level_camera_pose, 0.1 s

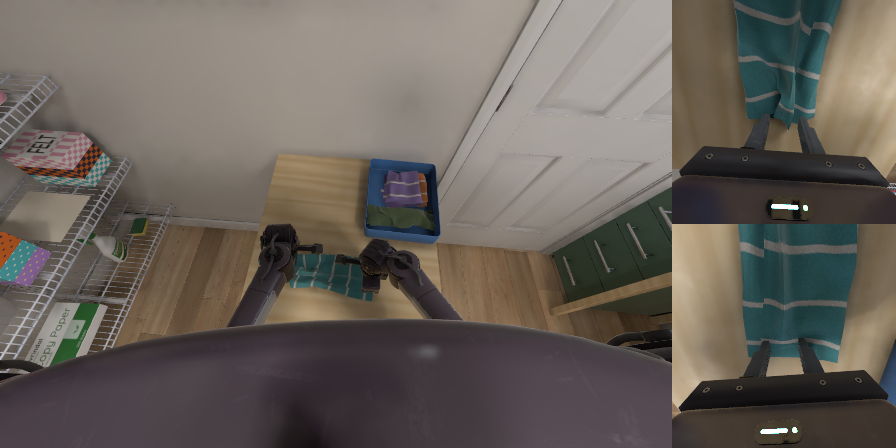R 98 814 250, 0 100 0, 10 0 100, 40. L -134 789 286, 0 100 0, -10 0 -100, 40. Base. Camera 1589, 0 87 49, 100 0 0
R525703312500600500510500600040 L466697322500600500490500400040 B500500500

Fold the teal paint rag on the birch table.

R525704312500600500510500600040 L467699321
